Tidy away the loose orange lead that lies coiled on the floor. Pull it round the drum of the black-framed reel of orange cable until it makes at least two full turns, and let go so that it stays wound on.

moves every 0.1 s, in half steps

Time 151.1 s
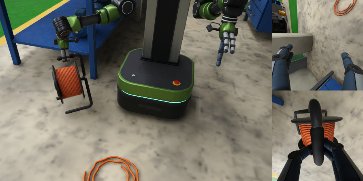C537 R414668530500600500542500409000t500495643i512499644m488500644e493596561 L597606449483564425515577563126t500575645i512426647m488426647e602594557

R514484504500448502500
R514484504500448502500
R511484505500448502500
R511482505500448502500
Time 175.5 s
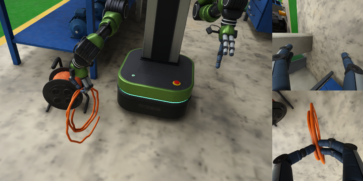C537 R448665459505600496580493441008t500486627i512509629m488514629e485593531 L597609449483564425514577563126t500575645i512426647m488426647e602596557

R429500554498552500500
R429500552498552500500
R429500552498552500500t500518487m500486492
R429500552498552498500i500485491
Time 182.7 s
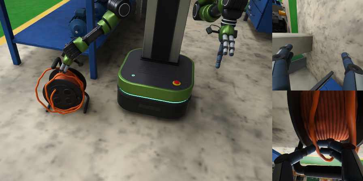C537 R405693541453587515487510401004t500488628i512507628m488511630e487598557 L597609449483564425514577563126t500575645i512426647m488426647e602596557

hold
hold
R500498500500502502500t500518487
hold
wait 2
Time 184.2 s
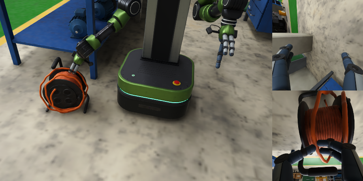C537 R420693539452588503496501400004t500488628i512507628m488511630e501598568 L597609449483564425514577563126t500575645i512426647m488426647e602596557

R565546497497498494500
R561552499497498492500
R555558498499500490500
R548562500499500490500t500518487
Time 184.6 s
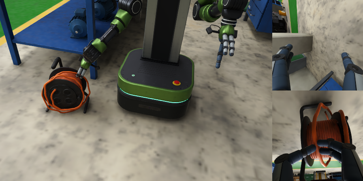C537 R430701539456590502496500400004t500488627i512507629m488510629e501598569 L597609449483564425514577563126t500575645i512426647m488426647e602596557

R540562499499500490500i500485491
R534558500499500490500
R522540501t500518487
hold
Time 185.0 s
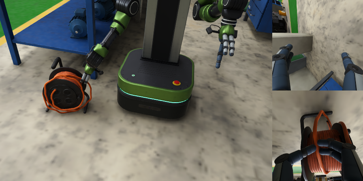C537 R435710538460591501496500400003t500488627i512508630m488510628e498598566 L597609449483564425514577563126t500575645i512426647m488426647e602596557

hold
hold
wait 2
R500500500500500498500t500515490i500488492m500492496
Rt500503497i500500497m500501500
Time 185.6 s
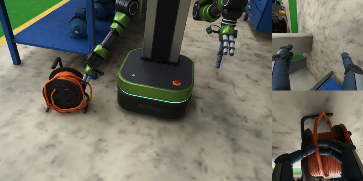C537 R436711539461592501496500400004t500488628i512508630m488510628e498598565 L597609449483564425514577563126t500575645i512426647m488426647e602596557

Rt500491501i500512500m500511502
Rt500486502i500516500m500514503
Rt500486503i500515501m500514503
Rt500492501i500508500m500507501
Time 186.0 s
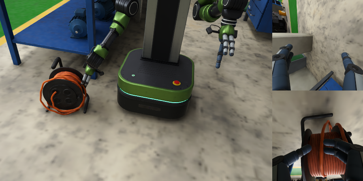C537 R436712539461592501496500400030t500475629i512523631m488523631e497598565 L597609449483564425514577563126t500575645i512426647m488426647e602596557

Rt500498500i500503500
hold
R504488498
R510468497
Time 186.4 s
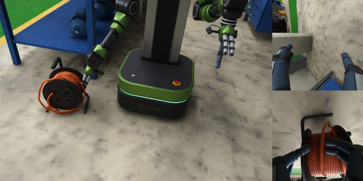C537 R436711539461592501496500400033t500475629i512524630m488524630e498598565 L597609449483564425514577563126t500575645i512426647m488426647e602596557

R519444494
R527422493500498502500
R529418491
R527424493
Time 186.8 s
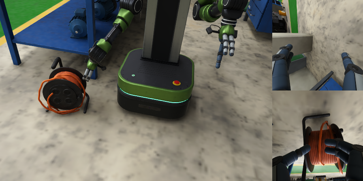C537 R440700537461592501497500400032t500475629i512524630m488524630e503598573 L597609449483564425514577563126t500575645i512426647m488426647e602596557

R519444494
hold
hold
hold
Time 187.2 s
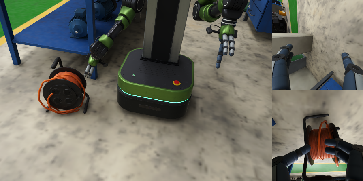C537 R442695537460592501497500400032t500475629i512524630m488524630e506597577 L597609449483564425514577563126t500575645i512426647m488426647e602596557

hold
R496496500
R482488496498500498500
R463476490493498495500
R438462483489498493500
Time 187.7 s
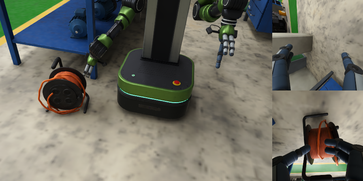C537 R440693536461592500497499400032t500475629i512524630m488524630e506597577 L597609449483564425514577563126t500575645i512426647m488426647e602596557

R418452478483496488500
R403450473482496486500
R395456468478496483500
R392466461478494483500
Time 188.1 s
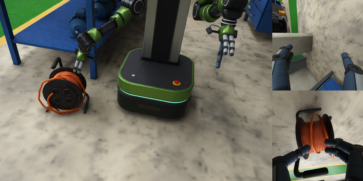C537 R427686532469594490499489401032t500475629i512524630m488524630e505598570 L597609449483564425514577563126t500575645i512426647m488426647e602596557

R394476459478494483500
R408484463482494486500
R427488471485496488500
R454492483489498493500
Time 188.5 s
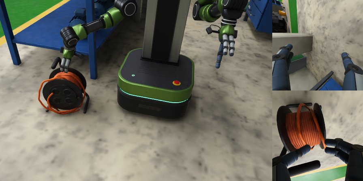C537 R412683525477595479500479402032t500475629i512524630m488524630e494599562 L597609449483564425514577563126t500575645i512426647m488426647e602596557

R477494491
hold
hold
hold
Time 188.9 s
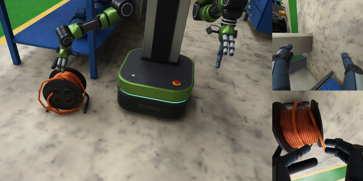C537 R409683524479595476500476403032t500475629i512524630m488524630e492598560 L597609449483564425514577563126t500575645i512426647m488426647e602596557

R495512491500494500500
R488524482500488500500
R483536474500482500500
R481542470500480500500
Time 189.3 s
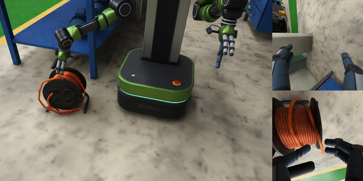C537 R407687521481595475506476403032t500475629i512524630m488524630e489598559 L597609449483564425514577563126t500575645i512426647m488426647e602596557

R483544472500482500500
R485542476500486500500
R488540482
R491534487
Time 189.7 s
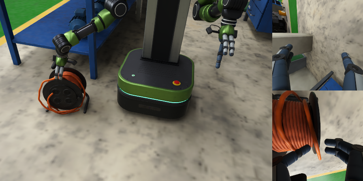C537 R405694518483595474513476404032t500475629i512524630m488524630e483598555 L597609449483564425514577563126t500575645i512426647m488426647e602596557

R497524494500498500500
R498512496
hold
Rt500504500i500496500m500496500
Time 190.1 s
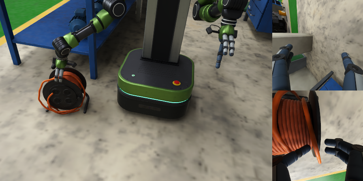C537 R405696517483595474514476404032t500475629i512524630m488524630e481597554 L597609449483564425514577563126t500575645i512426647m488426647e602596557

Rt500505500i500495500m500495500
hold
Rt500505500i500495500m500495500
Rt500505500i500495500m500495500
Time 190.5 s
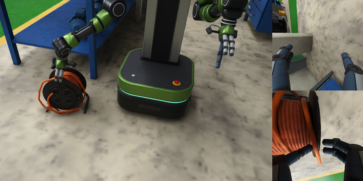C537 R405696517483595474514476404021t500481629i512519630m488518630e481597554 L597609449483564425514577563126t500575645i512426647m488426647e602596557

Rt500505500i500495500m500495500
Rt500505500i500495500m500495500
Rt500505500i500495500m500495500
Rt500505500i500495500m500495500
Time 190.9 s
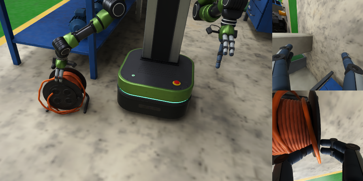C537 R405696517483595474514476404009t500487629i512513631m488513630e481597554 L597609449483564425514577563126t500575645i512426647m488426647e602596557

Rt500505500i500500501m500495500
Rt500505500i500501500m500495500
Rt500499500m500495500
Rt500503498i500496498m500498499
Rt500511492i500489495m500492495
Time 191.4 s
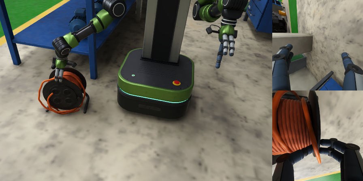C537 R405696517483595474514476404004t500489629i512513631m488509631e481597554 L597609449483564425514577563126t500575645i512426647m488426647e602596557

Rt500518486i500485492m500487491
Rt500519484i500484490m500485490
Rt500518486
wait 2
R502494514506504503500
R507492529511510507500
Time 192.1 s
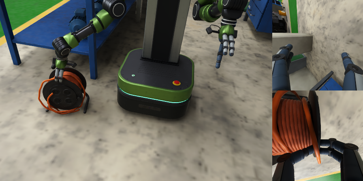C537 R404696517483595474513476404001t500492628i512512630m488508630e481597554 L597609449483564425514577563126t500575645i512426647m488426647e602596557

R509490543517516510500
R512490554519520510500
R513494558523524509500
R513502562525528507500
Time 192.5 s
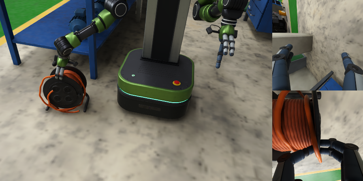C537 R404694523475596484505485401002t500492628i512512629m488510630e483598555 L597609449483564425514577563126t500575645i512426647m488426647e602596557

R513508560527528507500
R513514558526526505500
R513514546520520502500
L500498500
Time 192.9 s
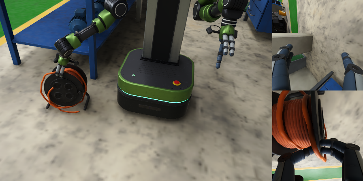C537 R404693529470595498493496400003t500493626i512514630m488514632e483597554 L597609449483564425514577563126t500575645i512426647m488426647e602596557

R511516523
R512516518506504499500
hold
hold
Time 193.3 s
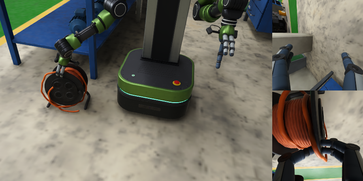C537 R405693531470595501491498400003t500494626i512514630m488514632e482597554 L597609449483564425514577563126t500575645i512426647m488426647e602596557

hold
hold
R509508511
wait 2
R507510505
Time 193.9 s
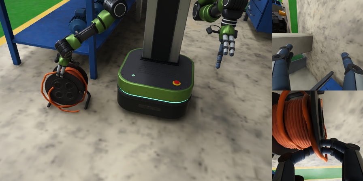C537 R405694531470595502491499400003t500494626i512514630m488514632e482597554 L597609449483564425514577563126t500575645i512426647m488426647e602596557

R508514497
R509516491
R507516489
R507516489
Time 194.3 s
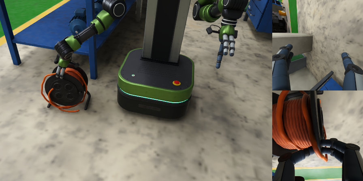C537 R405695529470595502491499400003t500494626i512514630m488514632e480597552 L597609449483564425514577563126t500575645i512426647m488426647e602596557

R507516491
R509516489
R509518489
R509518489
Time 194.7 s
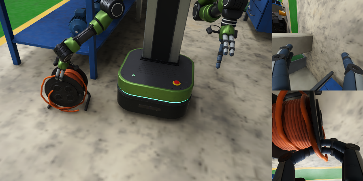C537 R405697525470595502491499400002t500495626i512514630m488515632e478596550 L597609449483564425514577563126t500575645i512426647m488426647e602596557

R509516493
R508512499
R508512499
hold
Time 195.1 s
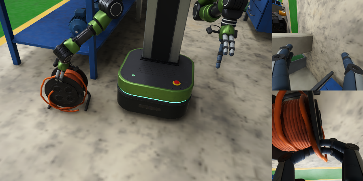C537 R405697524470596502491499400002t500494626i512512630m488513632e477596549 L597609449482564425514577563126t500575645i512426647m488426647e602596557

R508512501
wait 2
R500500500500500500500
R500500502
hold
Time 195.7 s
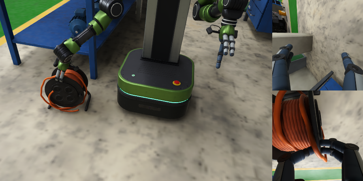C537 R405697524471596501491499400002t500494626i512512630m488513632e477596549 L597609449483564425514577563126t500575645i512426647m488426647e602596557

hold
R500498500500500500500
hold
L500500502
hold
R500498500500500500500
hold
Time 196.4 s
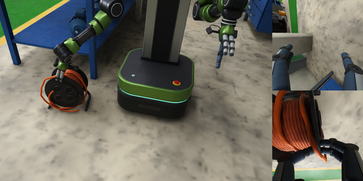C537 R405697524471596500492498400002t500494626i512512630m488513632e478596549 L597609449483564425514577563126t500575645i512426647m488426647e602596557

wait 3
Rt500513491i500486492m500483489
Rt500502497i500495496m500493494
Rt500489503i500505500m500504498
Rt500484504i500509501m500509499
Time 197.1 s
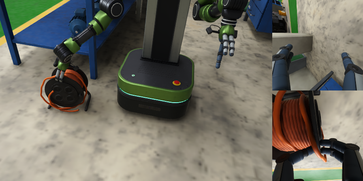C537 R405697524471596500492498400005t500491626i512512630m488513631e478596549 L597609449483564425514577563126t500575645i512426647m488426647e602596557

Rt500484504i500511501m500510499
Rt500491502i500507501m500507500
Rt500497500i500503500m500502500
hold
R502500500500498500500t500501500
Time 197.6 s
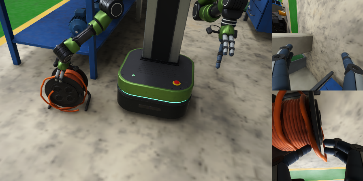C537 R405697524471596501492498400028t500477629i512522631m488522630e477596549 L597609449483564425514577563126t500575645i512426647m488426647e602596557

R506500501502494500500
R508496501504488500500
R506488501504484502500
R504486500502484502500
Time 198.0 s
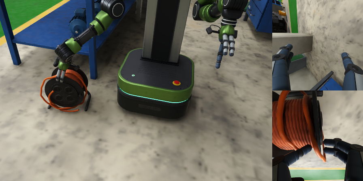C537 R406696524471596500498500400027t500477629i512522631m488521630e479596550 L597609449483564425514577563126t500575645i512426647m488426647e602596557

R502488502
R500492502500494500500
hold
hold
hold
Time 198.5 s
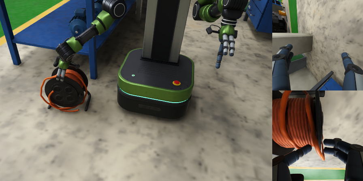C537 R406695524471596500502500400027t500477629i512522631m488521630e481597552 L597609449483564425514577563126t500575645i512426647m488426647e602596557

R500494500493494493500
R500488500487490486500
R500484500482486480500
R500482500480486478500
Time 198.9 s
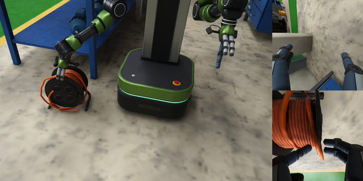C537 R406694524476597494505495400027t500477629i512522631m488521630e482597553 L597609449483564425514577563126t500575645i512426647m488426647e602596557

hold
R502492502491494491500
hold
Rt500504500i500496500m500496500
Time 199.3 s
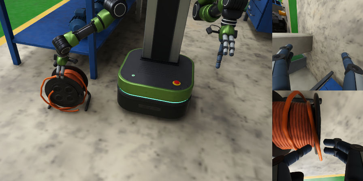C537 R406693524484598487509488401027t500477629i512522631m488521630e482597554 L597609449483564425514577563126t500575645i512426647m488426647e602596557

R500498500t500505500i500495500
Rt500505500i500495500m500495500
Rt500505500i500495500m500495500
Rt500505500i500495500m500495500
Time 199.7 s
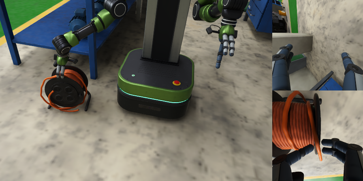C537 R406693524484598486509488401016t500483629i512517631m488516630e483597555 L597609449483564425514577563126t500575645i512426647m488426647e602596557

Rt500505500i500495500m500495500
Rt500505500i500495500m500495500
Rt500505500i500495500m500495500
Rt500505500i500495500m500495500
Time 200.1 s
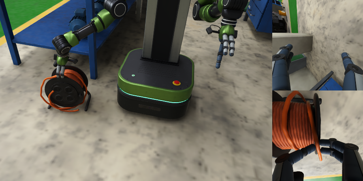C537 R406693524484598486510488401008t500487630i512512631m488513631e483597555 L597609449483564425514577563126t500575645i512426647m488426647e602596557

Rt500501499i500494499m500499499
Ri500494499
Ri500493499
hold
Ri500493499
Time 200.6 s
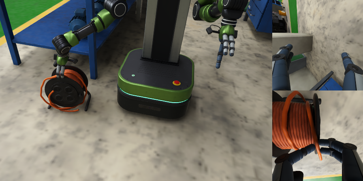C537 R406692524484598486509488401008t500486631i512510632m488512630e483597555 L597609449483564425514577563126t500575645i512426647m488426647e602596557

hold
Ri500493499
hold
Rt500509494i500492495m500495497
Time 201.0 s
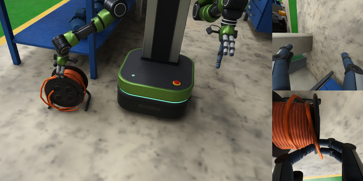C537 R406692524484598486509488401008t500486631i512510632m488512630e482597554 L597609449483564425514577563126t500575645i512426647m488426647e602596557

Rt500517488i500487491m500489494
Rt500522482i500482488m500485491
Rt500521483
hold
Ri500484490
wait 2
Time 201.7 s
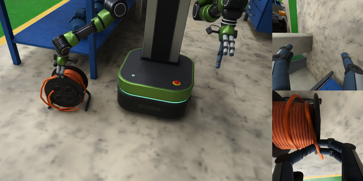C537 R406693524484598486510488401005t500487629i512508630m488511629e483597555 L597609449483564425514577563126t500575645i512426647m488426647e602596557

R501492510502504500500
R504484521502510500500
R506484533504516502500
R507488543505522507500
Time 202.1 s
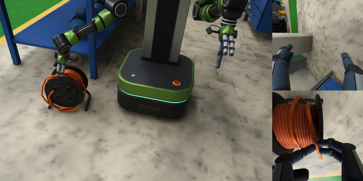C537 R407691527482598488505489401005t500487629i512508630m488511629e484598556 L597609449483564425514577563126t500575645i512426647m488426647e602596557

R508494549507526509500
R510498554511528511500
R510502552513528512500
R509504547515528512500
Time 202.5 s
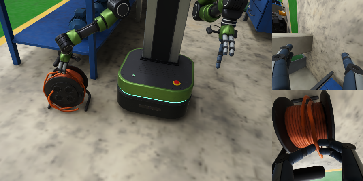C537 R408691535476597497490494401005t500487629i512508630m488511629e487598557 L597609449483564425514577563126t500575645i512426647m488426647e602596557

R506504535
R504500521507512505500
hold
Rm500486492
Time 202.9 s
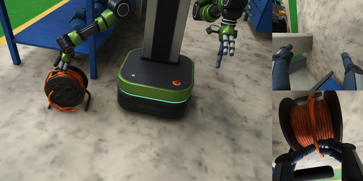C537 R408692539473596502484498401005t500487629i512508630m488511629e487598558 L597609449483564425514577563126t500575645i512426647m488426647e602596557

hold
hold
R502484500500498500500
R502468498498496500500
R502454496498494498500
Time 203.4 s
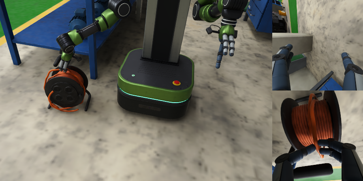C537 R408690538473596502484498401005t500487629i512508631m488511629e488598558 L597609449483564425514577563126t500575645i512426647m488426647e602596557

R500446496498494498500
R500442496498494498500
R502442498498496498500
R502446496498496498500
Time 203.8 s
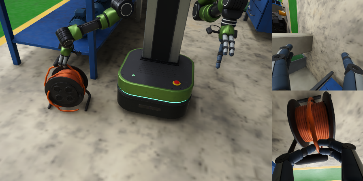C537 R409681538475597500488497401005t500487629i512508630m488510630e491598560 L597609449483564425514577563126t500575645i512426647m488426647e602596557

R502446498
R502446498500498498500
R502444498
R502444498500500500500
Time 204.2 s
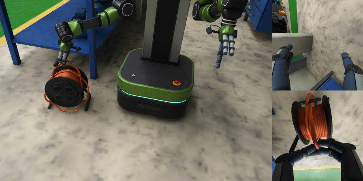C537 R409675538477597500488497401003t500488629i512508630m488508630e493599561 L597609449483564425515577563126t500575645i512426647m488426647e602596557

R502444498500500500500i500483490m500487491
R500444498498500498500t500518486m500492496
R500448498t500517487i500481487
R502446498i500480487
